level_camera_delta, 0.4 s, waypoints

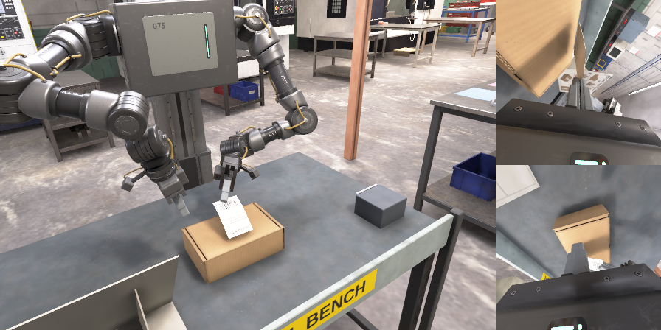R -191 479 703, 23 96 12, -45 0 89, 0. L -97 518 811, -13 34 -93, 21 -91 -36, 0. Base. Camera 680, -2 45 89, 100 5 0

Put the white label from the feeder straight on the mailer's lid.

R579508516487496505501 L499509501500500500499 B500500500
